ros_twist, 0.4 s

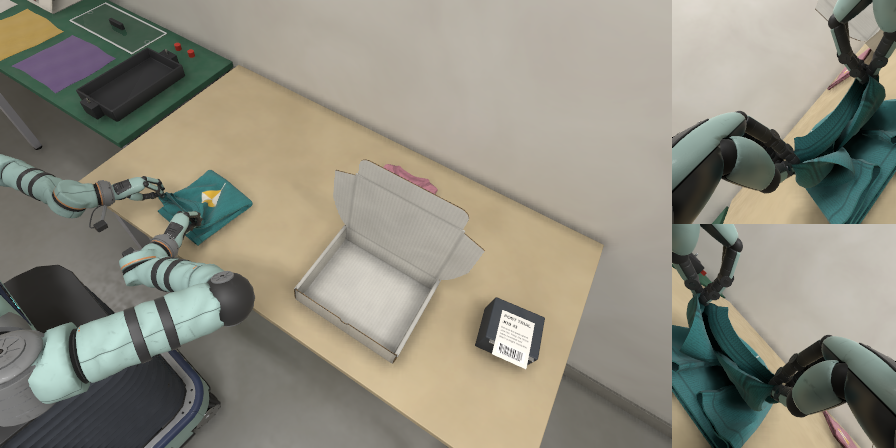R 466 -14 873, 53 20 -82, 77 29 57, 0, tips 12 40 101, 18 46 105, 3 46 104. L 461 127 874, 55 -15 -82, -80 21 -57, 0, tips 10 -40 101, 19 -43 104, 3 -46 104. Base. Camera 269 -627 1745, 44 33 -84, 67 -74 5

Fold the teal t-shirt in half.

right_twist: {linear: {x: -0.021, y: 0.001, z: -0.054}, angular: {x: 0.08, y: -0.21, z: -0.01}}
right_gripper: {position: 0.000}
right_thumb: {thumb_x: 0.000, thumb_y: 0.000, thumb_z: 0.000}
right_index: {index_x: 0.000, index_y: 0.000, index_z: 0.000}
right_middle: {middle_x: 0.000, middle_y: 0.000, middle_z: 0.000}
left_twist: {linear: {x: -0.020, y: 0.004, z: -0.054}, angular: {x: -0.07, y: -0.22, z: -0.02}}
left_gripper: {position: 0.000}
left_thumb: {thumb_x: 0.000, thumb_y: 0.000, thumb_z: 0.000}
left_index: {index_x: 0.000, index_y: 0.000, index_z: 0.000}
left_middle: {middle_x: 0.000, middle_y: 0.000, middle_z: 0.000}
cmd_vel: {linear: {x: 0.000, y: 0.000}, angular: {z: 0.000}}
